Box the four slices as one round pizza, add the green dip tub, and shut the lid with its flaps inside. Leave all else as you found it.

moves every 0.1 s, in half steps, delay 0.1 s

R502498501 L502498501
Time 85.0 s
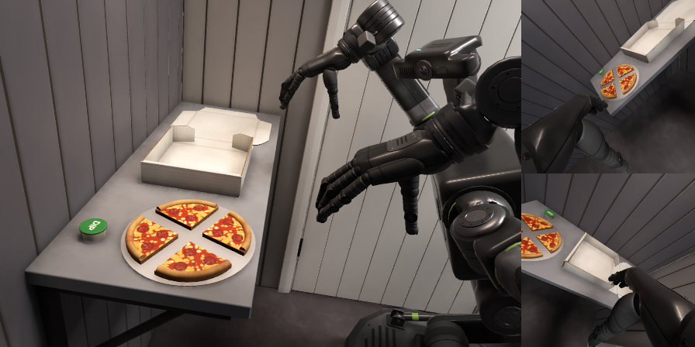C528 R538565454500600500403500525096t515488623i521606624m504606625r487607622l472604602e586538521 L549569358500600501597500475096t515512623i521394624m504394625r487393622l472396602e611570305

hold
R502500501
hold
Re501494503 L501498503e495500496
Re503488503 Le494498493
R504498502e503484503 L504498502e494498493
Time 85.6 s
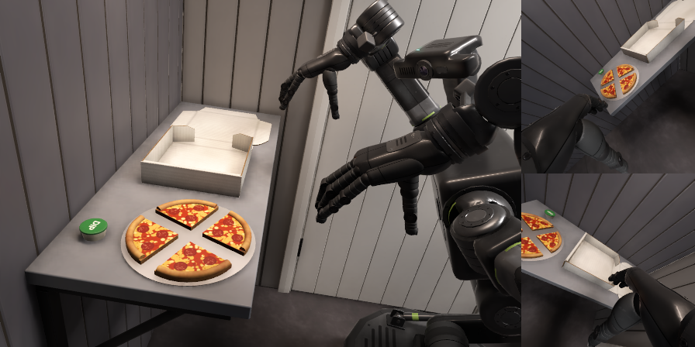C528 R538565454500600500403500525096t515488623i521606624m504606625r487607622l472604602e587537521 L548569358500600501597500475096t515512623i521394624m504394625r487393622l472396602e611569305

Re503488503 Le492502492
Re503486503 Le492502494
Re504482502 Le494498493
Re506480502 Le499494493
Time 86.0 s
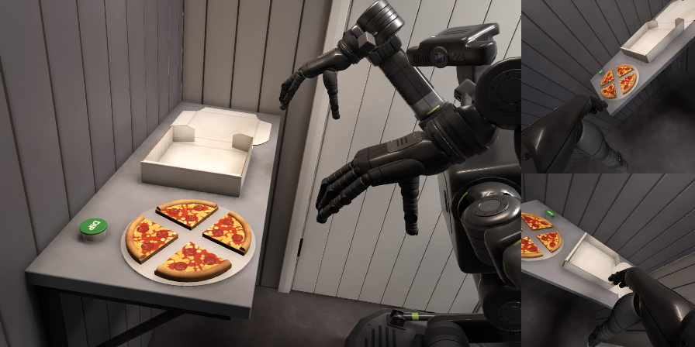C528 R538565454500600500403500525096t515488623i521606624m504606625r487607622l472604602e588534522 L549569358500600501597500475096t515512623i521394624m504394625r487393622l472396602e610569303

Re506478502 L502498501e512484492
R501500503e506478500 Le525474493
R501500503e508474501 Le535462493
Re506474500 Le538456492
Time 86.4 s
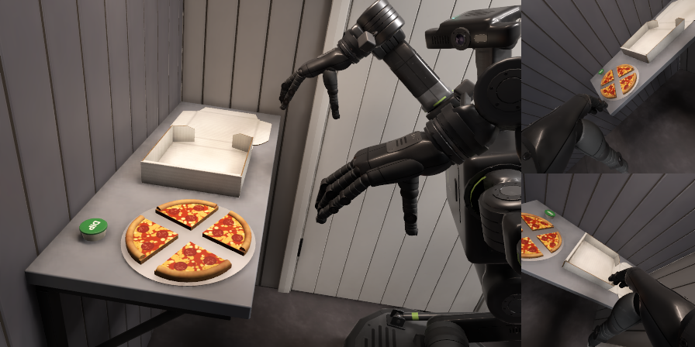C528 R538565454500600500403500525096t515488623i521606624m504606625r487607622l472604602e590529522 L549569358500600501597500475096t515512623i521394624m504394625r487393622l472396602e614565302

Re509470499 Le541450491
Re507470499 Le538448492
Re507470499 Le535448493
Re508468497 Le532446492
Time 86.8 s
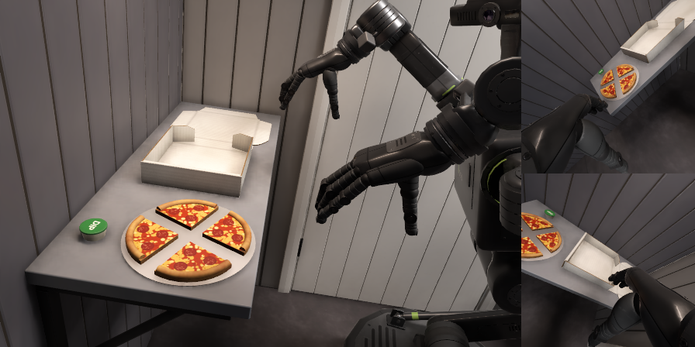C528 R538565454500600500403500525096t515488623i521606624m504606625r487607622l472604602e591523523 L549569358500600500597500475096t515512623i521394624m504394625r487393622l472396602e621554300

Re508468497 Le529446493
Re509468495 L504498502e526446494
Re507470494 Le522450494
R502500501e507470494 Le519450495
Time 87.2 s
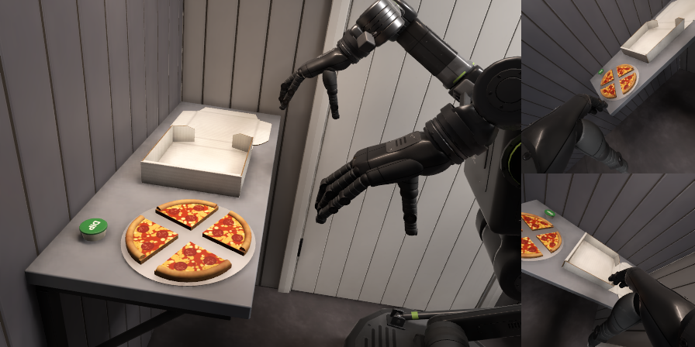C528 R538565454500600500403500525096t515488623i521606624m504606625r487607622l472604602e593516522 L549569358500600500597500475096t515512623i521394624m504394625r487393622l472396602e626544299

Re507472494 Le515452495
Re505474493 Le513454495
Re505472493 Le511454494
Re505470493 Le510452496
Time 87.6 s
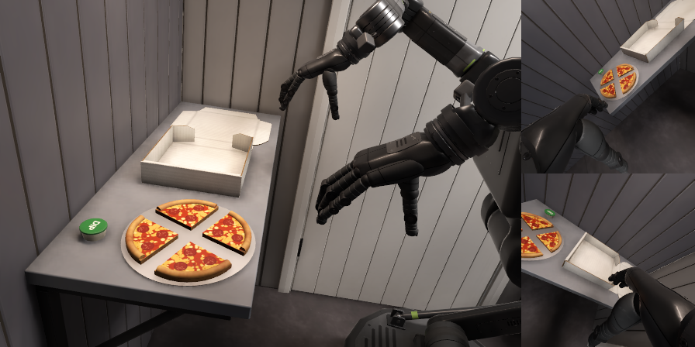C528 R538565454500600500403500525096t515488623i521606624m504606625r487607622l472604602e595510521 L549569358500600500597500475096t515512623i521394624m504394625r487393622l472396602e629534298

Re505472493 Le508456497
Re503476493 Le506462496
R502496501e503476493 Le503462497
Re503476493 Le503462497
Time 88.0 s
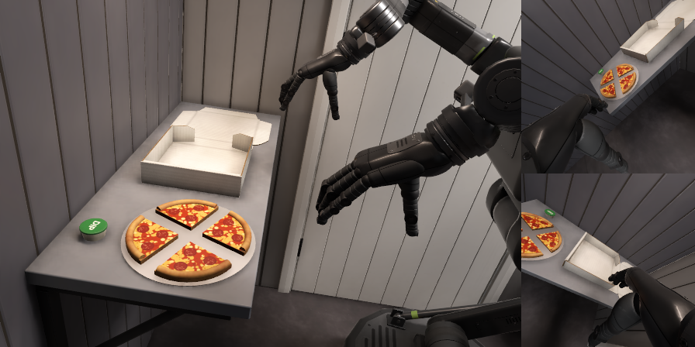C528 R538565454500600500403500525096t515488623i521606624m504606625r487607622l472604602e596505520 L549569358500600500597500475096t515512623i521394624m504394625r487393622l472396602e630526298

Re502480494 Le502466496
Re502478494 L502496501e502464496
Re501474492 Le501460498
Re501478492 Le499464497
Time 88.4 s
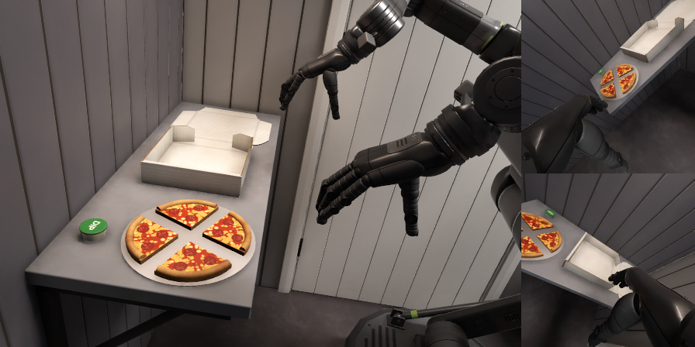C528 R538565454500600500403500525096t515488623i521606624m504606625r487607622l472604602e596500519 L549569358500600500597500475096t515512623i521394624m504394625r487393622l472396602e630518297

R501498503e500478494 Le498464499
Re500480494 Le499466497
Re499480493 Le496468498
Re499478491 Le496464498
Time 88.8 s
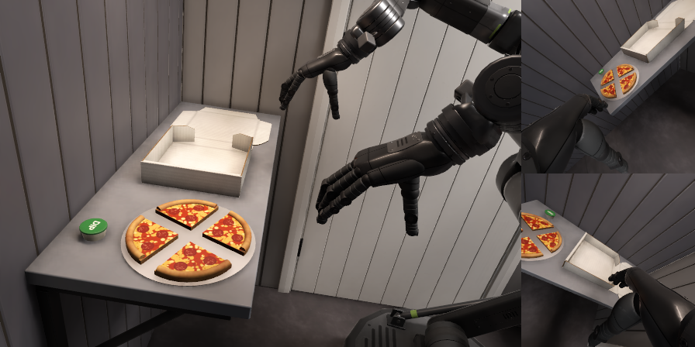C528 R538565454500600500403500525096t515488623i521606624m504606625r487607622l472604602e597496518 L549569358500600500597500475096t515512623i521394624m504394625r487393622l472396602e629512297

Re499480493 Le496464500
Re499484493 L504498502e496470500
R501496503e498482495 Le496472500
Re499480493 Le494468500
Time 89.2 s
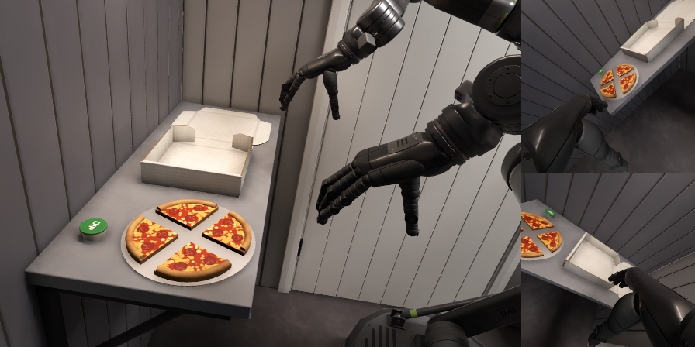C528 R538565454500600500403500525096t515488623i521606624m504606625r487607622l472604602e597493517 L549569358500600500597500475096t515512623i521394624m504394625r487393622l472396602e628505297

Re497478492 Le491464501
Re497480492 Le490466502
R502496501e497482492 Le493470501
Re496488494 Le493476501
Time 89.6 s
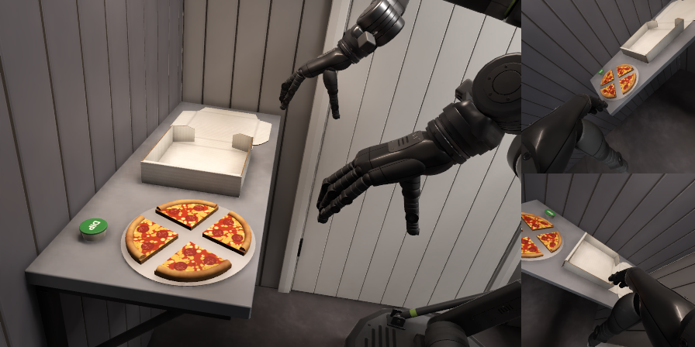C528 R538565454500600500403500525096t515488623i521606624m504606625r487607622l472604602e596488515 L549569358500600500597500475096t515512623i521394624m504394625r487393622l472396602e626499297

Re498490495 L502496501e495480502
Re498490495 Le496482500
Re498492495 Le496484500
Re498492495 Le496486500
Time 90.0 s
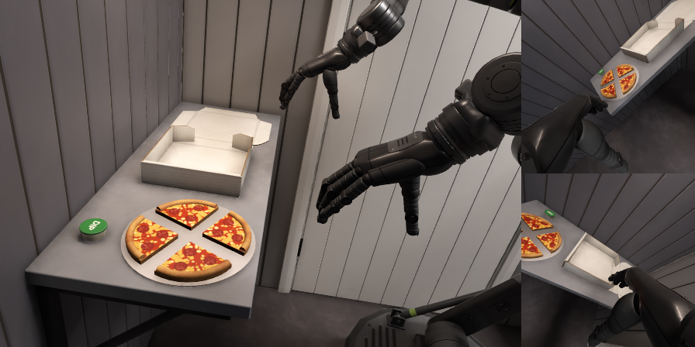C528 R538565454500600500403500525096t515488623i521606624m504606625r487607622l472604602e596487515 L549569358500600500597500475096t515512623i521394624m504394625r487393622l472396602e624495297

Re497492497 Le497488501
L503496503
Re499496497 Le497492501
hold
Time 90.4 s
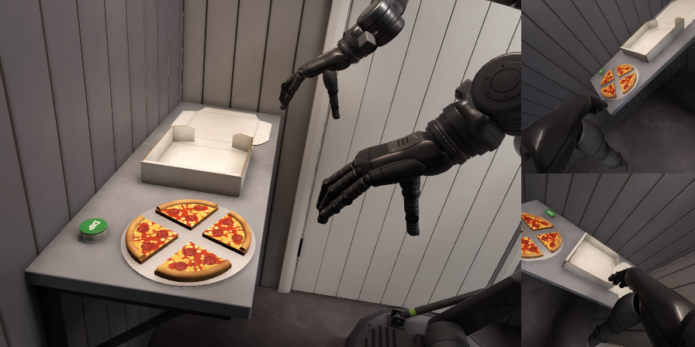C528 R538565454500600500403500525096t515488623i521606624m504606625r487607622l472604602e596486514 L549569358500600500597500475096t515512623i521394624m504394625r487393622l472396602e624493298

hold
hold
hold
L502496501
Lm500503500
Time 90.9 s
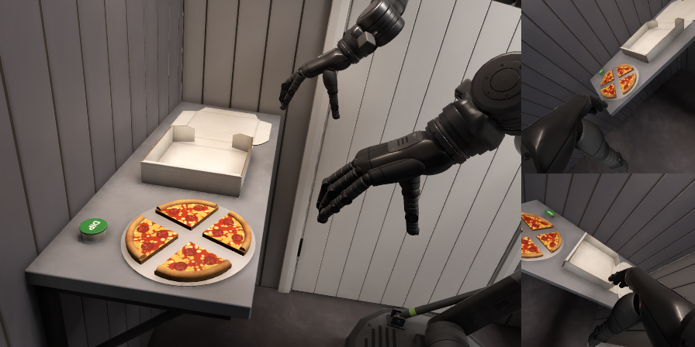C528 R538565454500600500403500525096t515488623i521606624m504606625r487607622l472604602e596485514 L549569358500600500597500475096t515512623i521394624m504394625r487393622l472396602e623493298

Li498500500m500520498r500513502l500503502
Li496500500m500547483r501546492l502524507
Li495500500m502556459r502561468l506556494
Lm502540454r502550450l507561465
Li498500500m502516467r501521456l504539454
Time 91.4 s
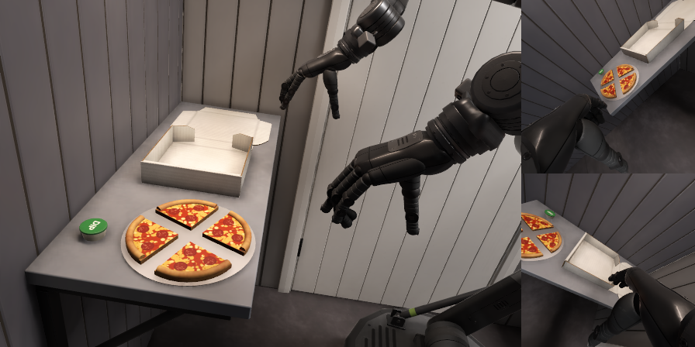C528 R538565454500600500403500525096t515488623i521606624m504606625r487607622l472604602e596485514 L549569358500600500597500475075t515512623i517395624m505449597r488449603l476438605e623493298

Lr501504475l502510464
Lm500500496l500499488
Lr501500496l501500497
Rt509505502i500504498m500501500 Lm500500499l501500498
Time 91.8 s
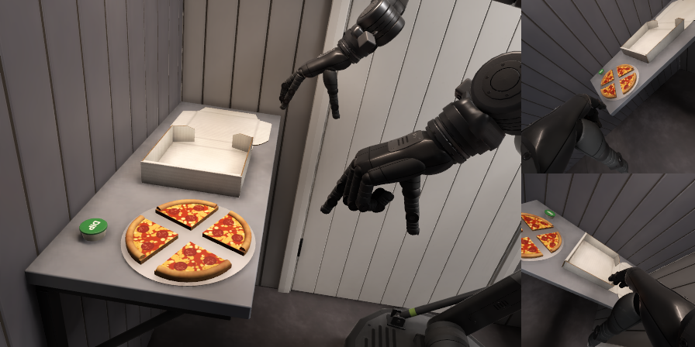C528 R538565454500600500403500525096t515488623i521606624m504606625r487607622l472604602e596485514 L549569358500600500597500475072t515512623i516395624m506456575r490460568l479461562e623493298

Rt540530500i501512494m500511498r500505499l500501499
Rt559560485i504528483m500526493r498515494l497504497
Rt548584465i505536474m500535486r497524488l493512491
Rt506587453i505529476m501530483r496526484l489518485 Ll500499499
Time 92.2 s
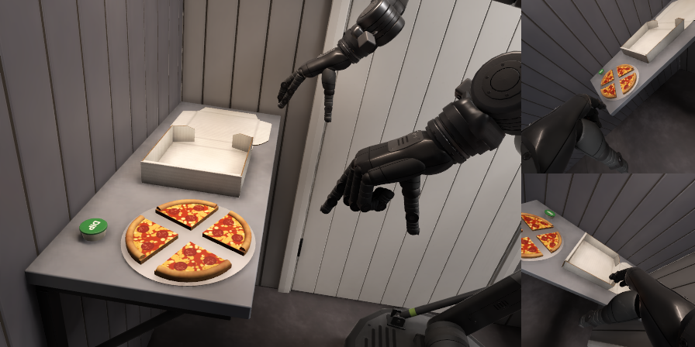C528 R538565454500600500403500525081t566527618i523622616m504625622r486617618l471604602e596485514 L549569358500600500597500475072t515512623i516395624m506456574r490460566l479462560e623493298

Rt483561464i502513487m501518488l491516485
Rt484528481i501504495m500511490l494510489
Rt491509495i500499500m500504496
Rt497501500i499480511m500488508r500495503l499499500
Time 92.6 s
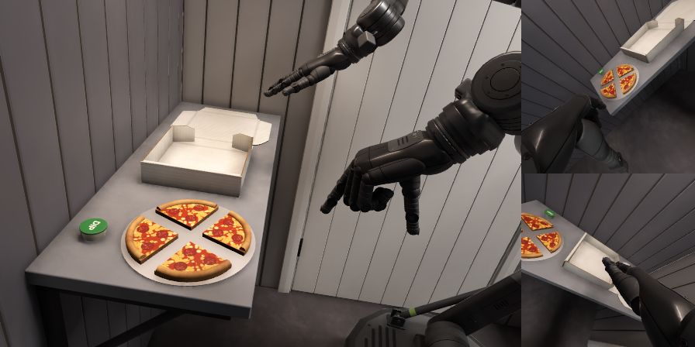C528 R538565454500600500403500525030t562600576i526640601m504651605r483638604l461622586e596485514 L549569358500600500597500475072t515512623i516395624m506456574r490460566l479461560e623493298

Rt501498502i498456511m500461516r502476511l502487510
Rt502497503i497449504m500444508r503454508l505466514
Rt503497502i498463493m500452498r503451498l506459507
Rt503498501m500473494r502465491l505462496
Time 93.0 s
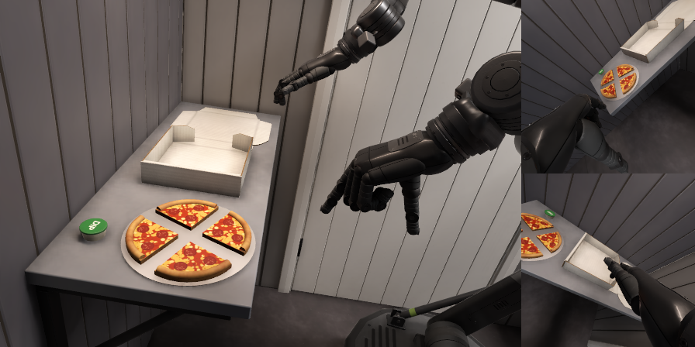C528 R538565454500600500403500525000t562599578i523592611m504603618r486602615l464599599e596485514 L549569358500600500597500475072t515512623i516395624m506456574r490460566l479461560e623493298

Rt502499500i500494496m500490497l503478492
Rt501498501i500497498m500495497
Rl501497498
Ri500499499
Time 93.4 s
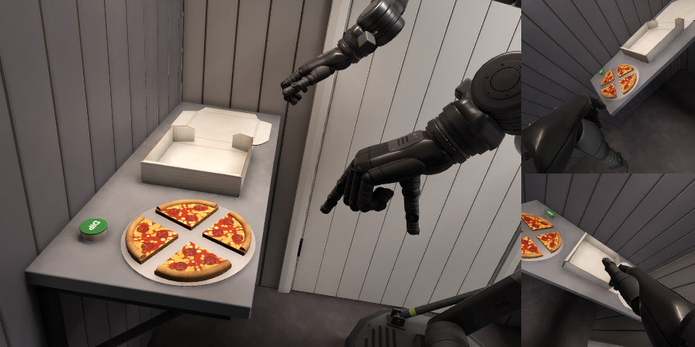C528 R538565454500600500403500525000t564597579i523581605m505585612r487578606l468569591e596485514 L549569358500600500597500475072t515512623i516395624m506456574r490460566l479461560e623493298

R505504498496502498500t501499501
R512510492490504494500
R519518486483508489500e498510499
R524524480476512485500e498512499
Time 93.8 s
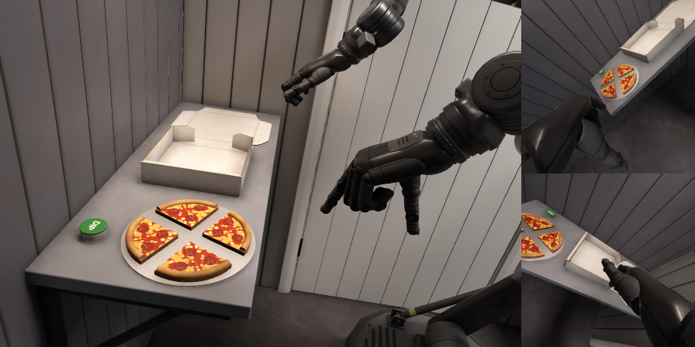C528 R540567453504600496404505526000t565596580i523580605m505584611r487578606l468569591e596487515 L549569358500600500597500475072t515512623i516395624m506456574r490460566l479461560e623493298

R531532472470516483500e498518499
R536538465464520478500e503528503
R541534459459526474500e500532504
R544532451452530469500e504538510
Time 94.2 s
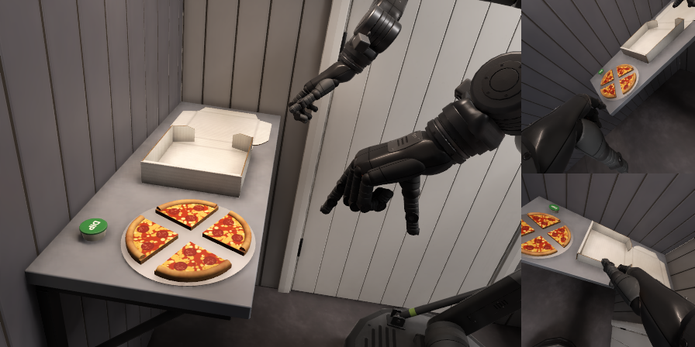C528 R546573446516595474410525535000t565596580i523580605m505584611r487578606l468569591e596492516 L549569358500600500597500475072t515512623i516395624m506456574r490460566l479461560e623493298

R545530443447536465500e506540511
R543524440445542462500e507544509
R540520435440548457500e509548510
R536512435439554453500e510550508
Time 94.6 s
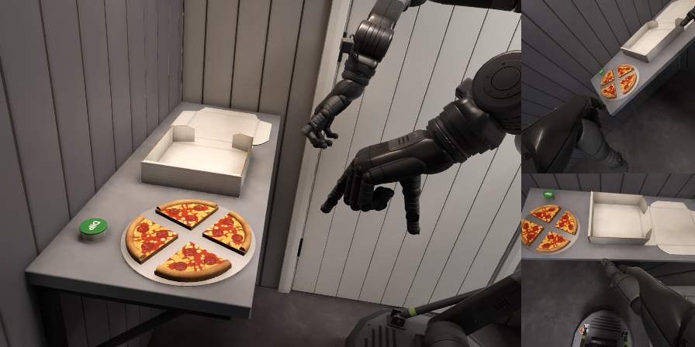C528 R557578433528573437432561541000t565596580i523580605m505584611r487578606l468569591e597500518 L549569358500600500597500475072t515512623i516395624m506456574r490460566l479461560e623493298

R526502437437560450500e514552512
R513494443435566447500e515552511
R500494454436574441500e521558513
R485490463436578436500e522560509
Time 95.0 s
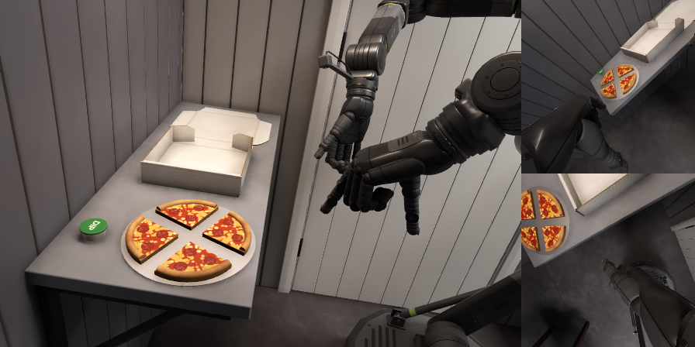C528 R561578420512530405480594527000t565596580i523580605m505584611r487578606l468569591e600511520 L549569358500600500597500475072t515512623i516395624m506456574r490460566l479461560e623493298

R470486474434582435500e527564509
R451476482426590432500e530568506
R433448483415596434500e532574501
R420406488409592447500
